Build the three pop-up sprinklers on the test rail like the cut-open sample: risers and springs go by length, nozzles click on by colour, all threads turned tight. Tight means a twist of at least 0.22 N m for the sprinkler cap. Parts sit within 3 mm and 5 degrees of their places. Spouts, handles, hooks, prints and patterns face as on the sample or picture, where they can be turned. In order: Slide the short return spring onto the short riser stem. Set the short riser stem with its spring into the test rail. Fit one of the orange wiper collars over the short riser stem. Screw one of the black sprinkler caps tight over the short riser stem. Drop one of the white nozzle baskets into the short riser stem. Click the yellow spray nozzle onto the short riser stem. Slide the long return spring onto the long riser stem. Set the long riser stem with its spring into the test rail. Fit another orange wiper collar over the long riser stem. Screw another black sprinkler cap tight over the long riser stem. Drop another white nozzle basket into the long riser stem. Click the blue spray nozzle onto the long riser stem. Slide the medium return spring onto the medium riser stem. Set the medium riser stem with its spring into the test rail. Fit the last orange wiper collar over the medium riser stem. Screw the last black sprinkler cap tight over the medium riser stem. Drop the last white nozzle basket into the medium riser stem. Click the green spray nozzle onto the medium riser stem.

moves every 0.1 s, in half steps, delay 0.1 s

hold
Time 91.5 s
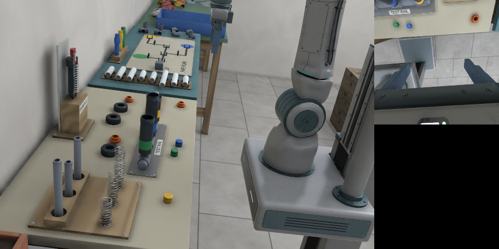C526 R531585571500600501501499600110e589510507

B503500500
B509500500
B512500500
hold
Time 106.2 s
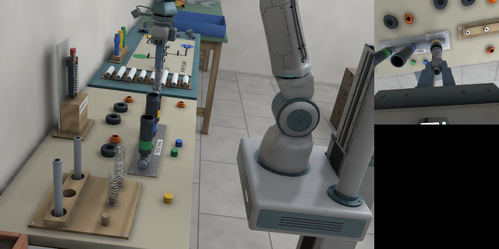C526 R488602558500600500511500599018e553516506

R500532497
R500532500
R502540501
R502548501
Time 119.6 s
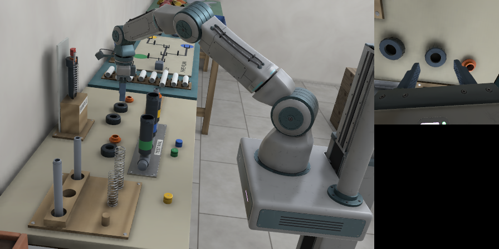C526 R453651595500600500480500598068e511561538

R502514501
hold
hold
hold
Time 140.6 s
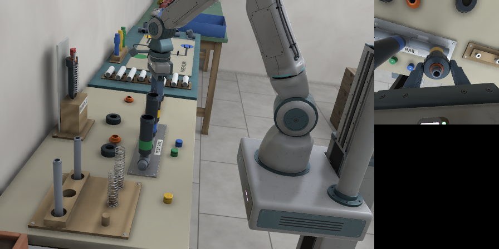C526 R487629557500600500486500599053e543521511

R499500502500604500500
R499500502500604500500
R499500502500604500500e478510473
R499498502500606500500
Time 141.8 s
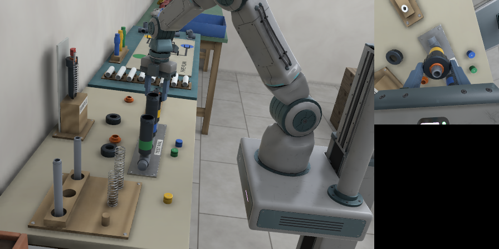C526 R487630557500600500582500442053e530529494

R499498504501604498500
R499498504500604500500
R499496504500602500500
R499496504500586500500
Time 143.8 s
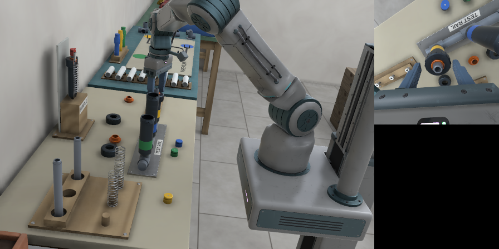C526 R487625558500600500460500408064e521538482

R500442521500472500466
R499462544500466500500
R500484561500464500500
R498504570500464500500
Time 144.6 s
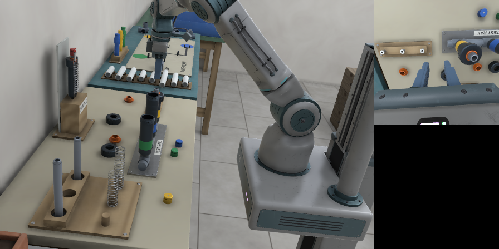C526 R486620581500600500510500400030e519538504

R499528568502464501500
R499528568502464501500
R500526567500464500500
R500528567500464500500
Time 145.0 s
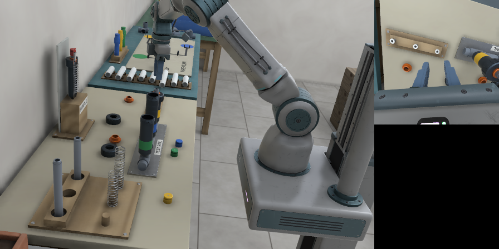C526 R486626596500600500536500407030e516544517

R499528568502464501500
R499526568502464501500
R499526568500462500500
R499530565500462500500
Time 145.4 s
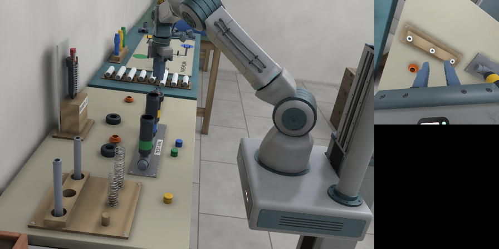C526 R485632610500600500561500420030e515551532

R499532565500464500500
R500534564502464501500
R500538561502464501500
R499546550500470500500
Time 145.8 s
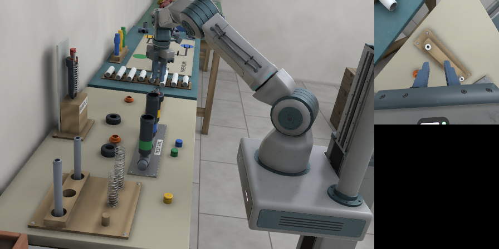C526 R485639624500600500580500440030e517560545

R498552536500476500500e500546537
R500548518502486501500e494534519
R500534506
R501518498
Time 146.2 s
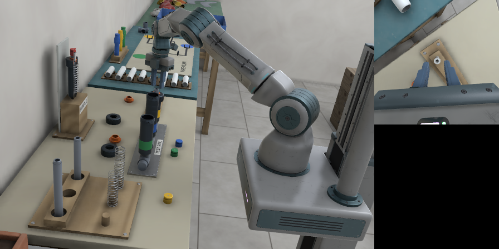C526 R484649629500600500586500449030e516567551

hold
hold
hold
hold
R498512499
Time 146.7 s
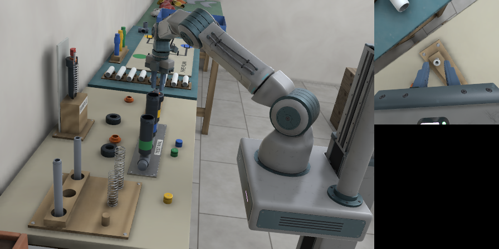C526 R484650629500600500586500449030e516567550

R498522496
R500524497
R501518498
R501510498
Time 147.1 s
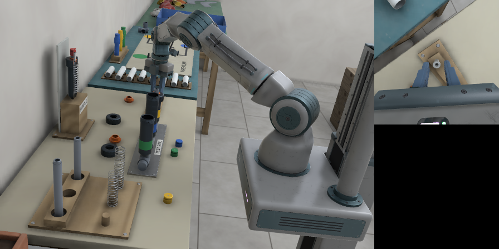C526 R484654628500600500586500449030e515569551

R500504500
hold
R500500500500500500482
hold
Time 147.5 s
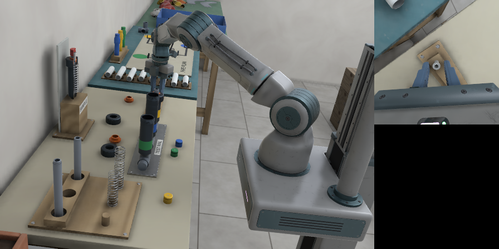C526 R484655628500600500586500449030e515569551

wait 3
R500500500500500500497
hold
R500500500500500500497
R500500500500500500497
R501494498500500500497
R501472498500498500497
R499448492500496500497
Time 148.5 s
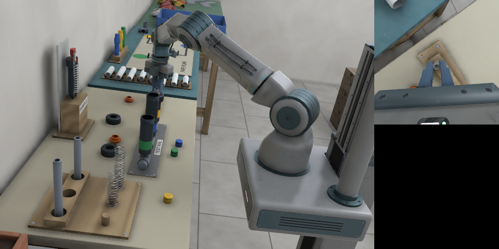C526 R484654628500600500586500449014e515568550

R501432469500488500497
R500430442498480499497
R500434421500476500497
R501440408500476500497
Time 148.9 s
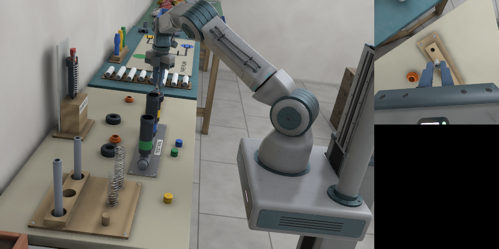C526 R484640620500600500591500459014e517554540

R502446401498474499497e513428416
R502450398498474499497
R502452398498474499497
R503452399500474500497
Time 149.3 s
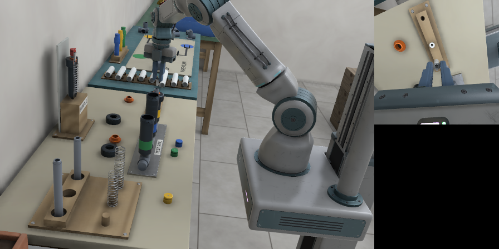C526 R485629598500600500597500477014e522539522

R502452401500474500497
R500452399498476499500
R502454398498476499500
R502456401498476499500
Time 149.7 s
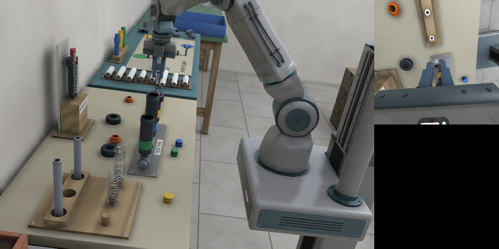C526 R486618577500600500600500496014e534526508

R501462413498480499500
R501474429498486499500
R500494455500492500500
R500510476
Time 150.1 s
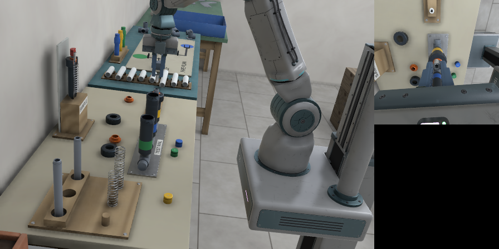C526 R487612559500600500600500509014e544520501

R498510490
R500504497
hold
hold
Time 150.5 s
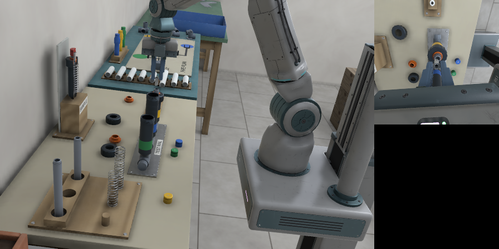C526 R487613557500600500600500510014e544520500

R503506500
R504514498
R504516498
R503516500
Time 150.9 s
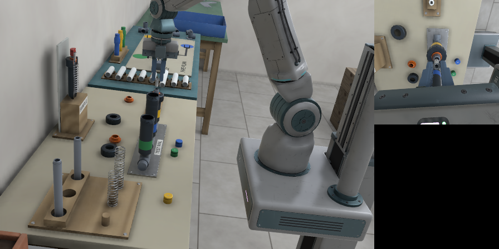C526 R488615557500600500600500509014e543520500

R502520501
R500524500
R500528500
R500524500
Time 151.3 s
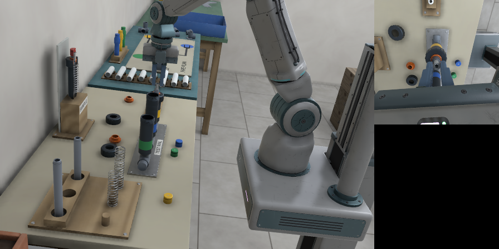C526 R488620557500600500600500509014e541521501

R500514500
hold
hold
R500500500
hold
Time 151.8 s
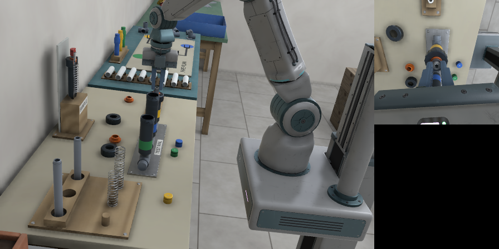C526 R488622557500600500600500509014e540522501

hold
R500500500500500500497
R500500500500500500510
hold
hold
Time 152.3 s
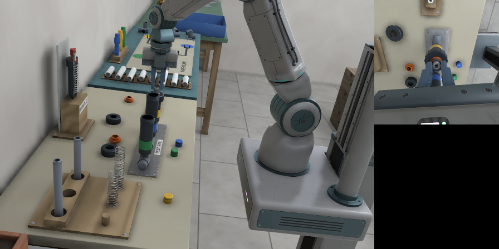C526 R488622557500600500600500509024e540522501

hold
R501490498
R502468494
R503450484500498500500
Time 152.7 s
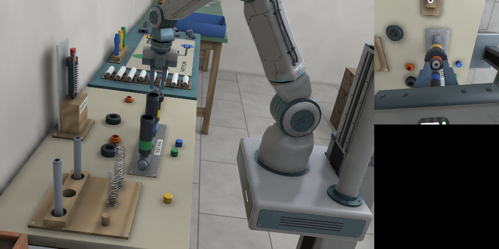C526 R488619557500600500600500510024e542521500

R505444467500496500500
R507450450500494500514
R511466433498492499500
R514486417498490499500
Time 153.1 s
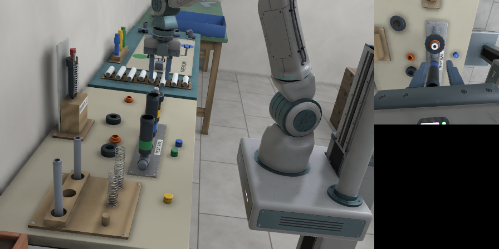C526 R490609547500600500599500514038e553516497

R515504404500488500500
R519516397500488500500
R518522394500488500500
R518524394498488499500
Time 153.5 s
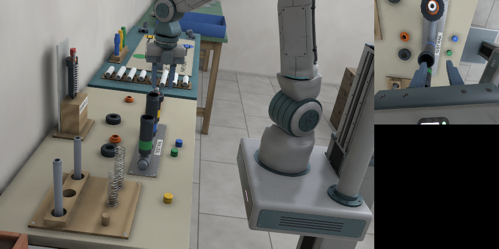C526 R494611525500600500597500522038e566512496

R518526394498488499500
R517526395500488500500
R519526397500488500500
R519526397500490500500
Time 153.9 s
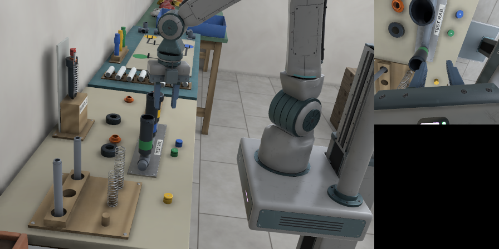C526 R498617503500600500595500531038e571511495

R517530398500490500500
R517536398498488499500
R516544403498488499500
R515552410500488500500
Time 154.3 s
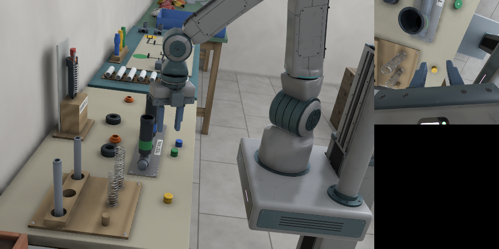C526 R502625481500600501592500539038e570512490

R513560421500488500500
R513566434499490502500e466518441
R509570447499492502500
R506572460500492500500
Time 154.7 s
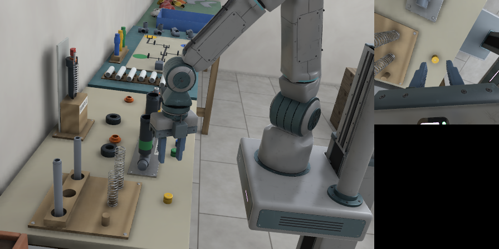C526 R505639465500600501589500546038e563515478

R504574474498494499500
R503568484498496499500
R502552494499498502500
R500534497
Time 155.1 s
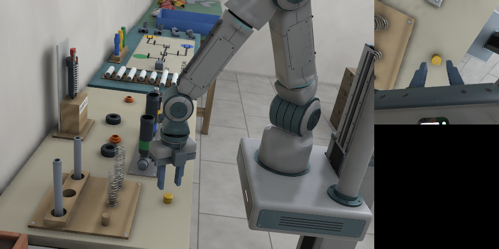C526 R506653461500600500587500549038e553521469

R500514500
hold
hold
hold
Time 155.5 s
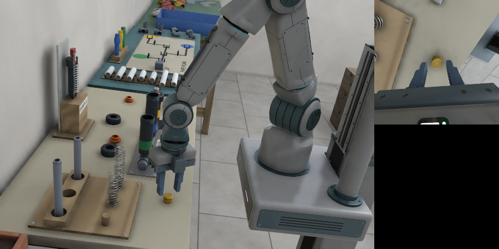C526 R506655461500600500587500549038e551522469

R501516498
R503530500
R503532500
R502524501
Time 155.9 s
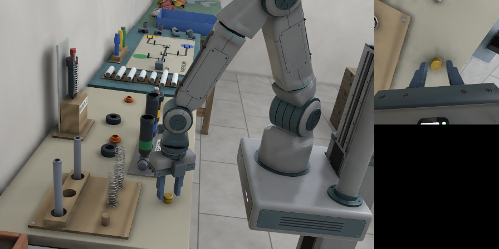C526 R506660461500600500587500549038e548524467

R500514500
hold
hold
R502498501500500500474
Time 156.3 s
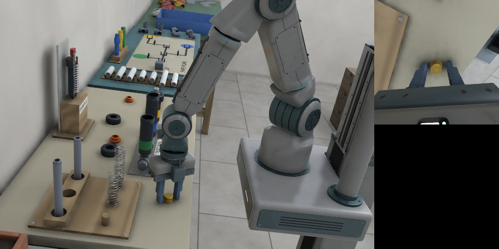C526 R506662461500600500587500549038e546525467

hold
R500500500
hold
hold
hold
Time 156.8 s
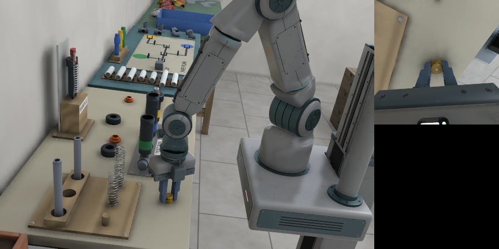C526 R506662461500600500587500549022e546525467

R500474500
R499446504
R498420514
R495408524
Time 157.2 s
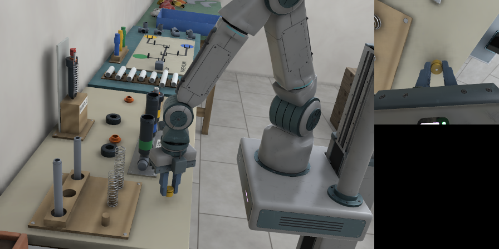C526 R506652462500600500587501549022e554520471

R494406537
R493410550
R489420562
R486430570
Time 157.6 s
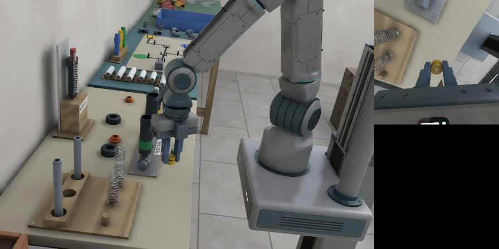C526 R504632473499600500587501549022e567513484

R485440578
R486446583500498500500
R483452589
R482458596
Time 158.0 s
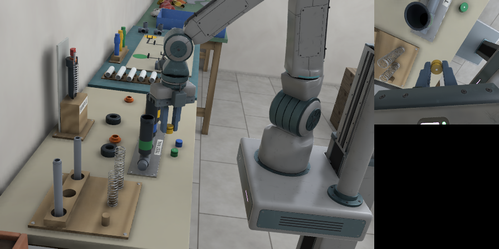C526 R500620491499600500587501549022e572511494

R481464600
R480468602
R481472603
R481476603
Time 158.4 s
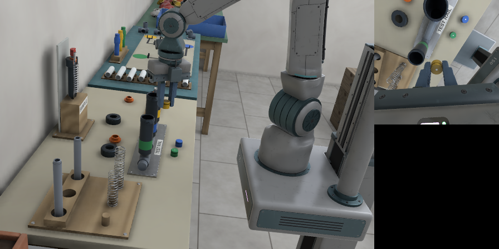C526 R496613513500600500587500549022e571511497

R481476603
R480476605
R482476606
R483480605e441516501
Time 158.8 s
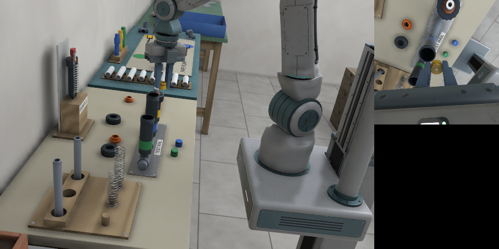C526 R492607535500600500587500550022e562513497

R482492596
R484506585
R488526569
R493542550
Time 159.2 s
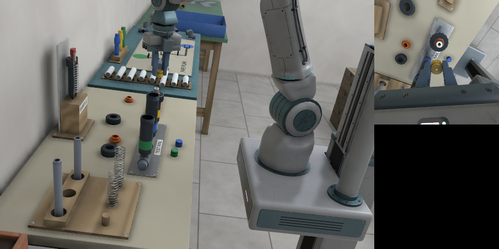C526 R488608554500600500587500550022e549517500

R495544527
R498536511
R500520503
hold
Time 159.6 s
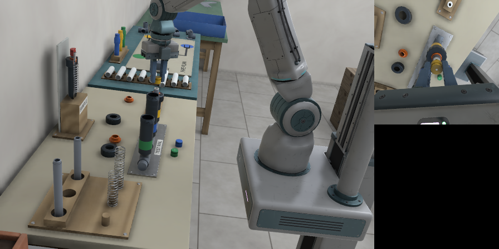C526 R487616557500600500587500550022e543520501

hold
hold
R500508500
R500518500
R500522500
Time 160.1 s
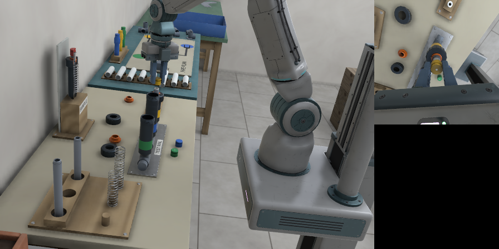C526 R488617557500600500587500550022e542520501

R500520500
R500520500
R500522500
R500524500
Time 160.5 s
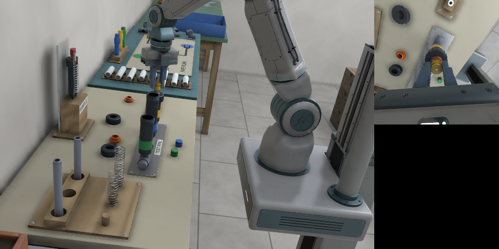C526 R487621558500600500587500550022e541521502

R501528498
R501526498
hold
hold
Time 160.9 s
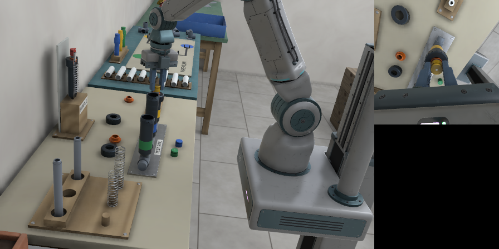C526 R487622558499600500587501550022e540522502

R501510498
R501500498
hold
R502498501
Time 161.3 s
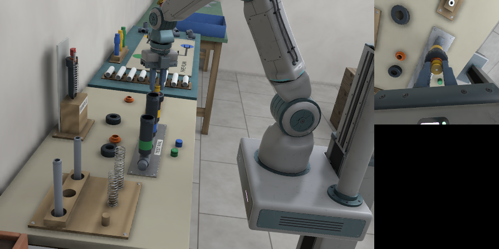C526 R487622557500600500587500550022e541522502

hold
hold
R503500500500502500511
hold
R500498500
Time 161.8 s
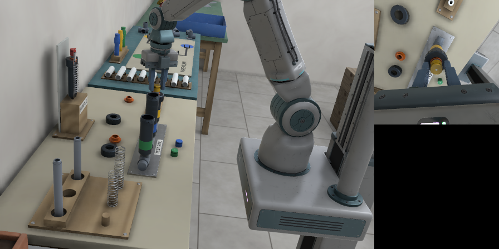C526 R488622557500600500587500549033e541521502

hold
R498486499
R500462500500498500500
R498444490500496500500
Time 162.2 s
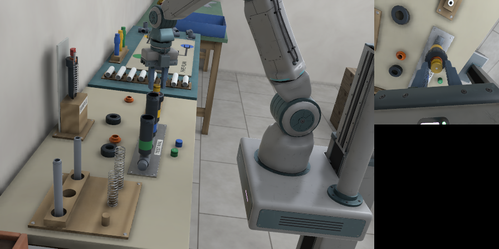C526 R487618558500600500587500549033e543520502

R494444471498494499500
R488456444498490499507
R483476416500488500500
R482492399500486500500
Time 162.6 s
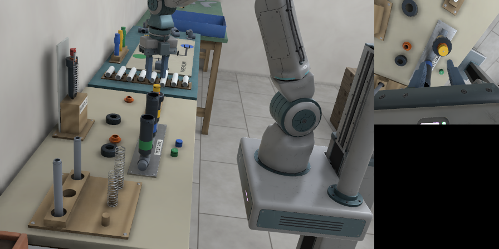C526 R485609546500600500584500555040e550517498

R482504394500486500500
R479510394500486500500e516496469
R479512394500486500500
R480512392498486499500
